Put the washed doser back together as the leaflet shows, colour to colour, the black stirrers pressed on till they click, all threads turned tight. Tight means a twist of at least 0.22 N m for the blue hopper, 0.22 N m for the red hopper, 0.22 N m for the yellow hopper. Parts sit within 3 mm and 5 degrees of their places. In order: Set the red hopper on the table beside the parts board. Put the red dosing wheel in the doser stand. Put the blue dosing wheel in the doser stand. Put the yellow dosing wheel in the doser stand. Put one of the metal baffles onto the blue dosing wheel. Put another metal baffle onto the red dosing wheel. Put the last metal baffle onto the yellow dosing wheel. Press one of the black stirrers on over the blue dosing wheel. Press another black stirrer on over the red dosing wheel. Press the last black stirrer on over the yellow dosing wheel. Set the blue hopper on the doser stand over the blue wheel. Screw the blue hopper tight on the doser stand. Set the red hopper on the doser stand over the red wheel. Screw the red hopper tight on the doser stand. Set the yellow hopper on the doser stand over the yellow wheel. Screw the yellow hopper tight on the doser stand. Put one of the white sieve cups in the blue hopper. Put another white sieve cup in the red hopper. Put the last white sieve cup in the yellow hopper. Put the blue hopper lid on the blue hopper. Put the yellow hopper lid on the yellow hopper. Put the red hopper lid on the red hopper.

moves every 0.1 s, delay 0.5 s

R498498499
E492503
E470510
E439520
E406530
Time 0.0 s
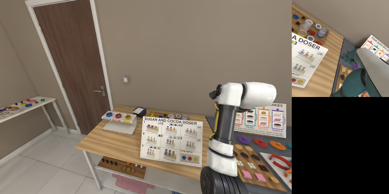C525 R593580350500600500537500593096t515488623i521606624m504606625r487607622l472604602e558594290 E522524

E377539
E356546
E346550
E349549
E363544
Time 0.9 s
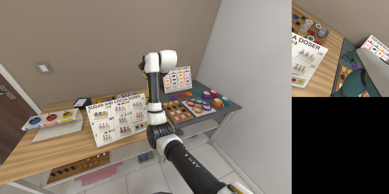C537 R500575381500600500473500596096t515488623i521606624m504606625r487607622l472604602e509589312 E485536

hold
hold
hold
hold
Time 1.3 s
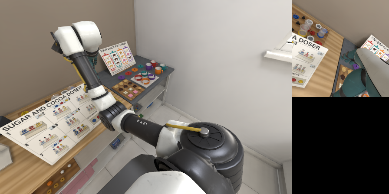C546 R425572362500600500428500570096t515488623i521606624m504606625r487607622l472604602e467586306 E455545

hold
hold
Ri501500500r500495501
Rm501500500r500472499l501485506
Ri502500500m502500500r501440477l505454502
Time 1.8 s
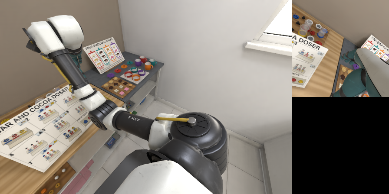C547 R416572357500600500424500565096t515488623i521606624m504606625r487607622l472604602e462586304 E451547

Rm502500500r502440452l507436478
Rr504464447l506451454
Rr502491466
Rl501499476
Rr500501497
R500497499r500500498l500501497
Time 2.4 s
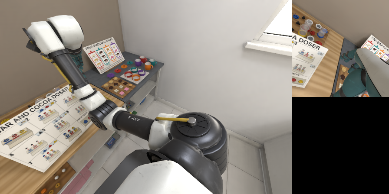C547 R416572357500600500424500565096t515488623i523605624m505606625r485561612l473574609e462586304 E451547

R500491499e501493501
R500482498e502484500
R500473498e502475500
R501469497e501472500
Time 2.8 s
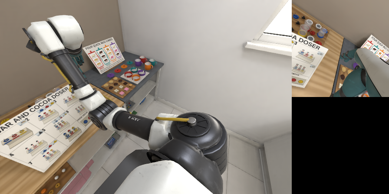C547 R416572357500600500424500565096t515488623i523606624m506606625r490540568l478538562e462586304 E451547

R500473498e502475500
R500477499e502477500
R500478499e502478500
R500478499e502479500
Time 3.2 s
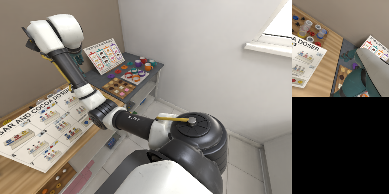C547 R416571357500600500424500565096t515488623i523606624m506606625r490540566l478539560e461586304 E451547

R500482498e502482499
R500489498e503489498
hold
hold
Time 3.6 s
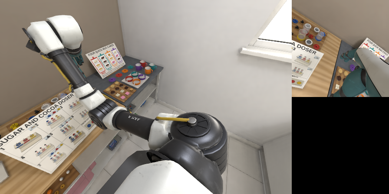C547 R415570358500600500424500565096t515488623i523606624m506606625r490540566l478539560e461585305 E451547

hold
hold
hold
B500500501
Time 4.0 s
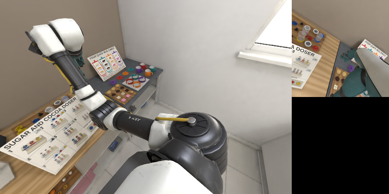C547 R414572358500600500424500565096t515488623i523606624m506606625r490540566l478539560e461586305 E451547

B501497505
B501494512
B502490521
B503485529
B505481537
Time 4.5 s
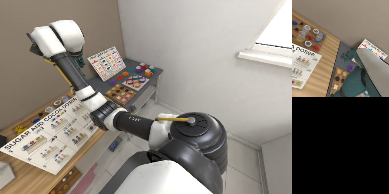C547 R414573358500600500424500565096t515488623i523606624m506606625r490540566l478539560e461586305 E451547

B506478544
B507475551
B507471558
B508469563
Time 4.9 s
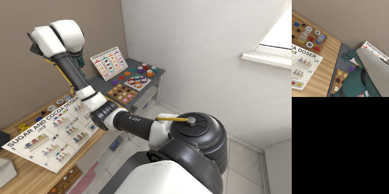C546 R414572359500600500424500565096t515488623i523606624m506606625r490540566l478539560e461586306 E451547

B509466569
R500498498 B510463575
B511462577
B512460581
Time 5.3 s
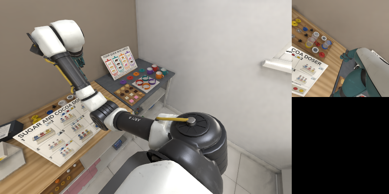C547 R414573359500600500424500565096t515488623i523606624m506606625r490540566l478539560e461586306 E451547

B512459583
B512458586
B512457587
B512457587
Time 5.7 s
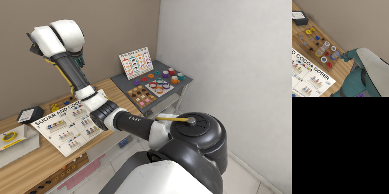C547 R414572359500600500424500565096t515488623i523606624m506606625r490540566l478539560e461586306 E451547

B512458585
B512459583
B512460581
B511461579
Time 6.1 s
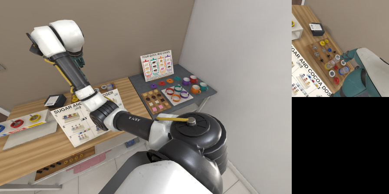C547 R414573359500600500424500565096t515488623i523606624m506606625r490540566l478539560e461586305 E451547

B510464574
B510466570
B509467566
B507471559
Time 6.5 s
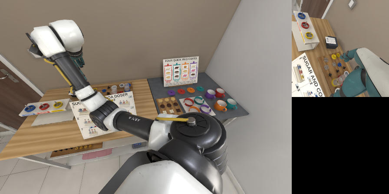C547 R414572358500600500424500565096t515488623i523606624m506606625r490540566l478539560e459586306 E451547

B506474552
B506477546
B505480540
B504485532
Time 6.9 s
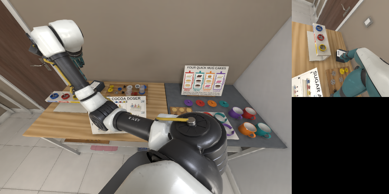C547 R414572358500600500424500565096t515488623i523606624m506606625r490540566l478539560e460586305 E451547

B503488523
B502492515
B501496507
hold
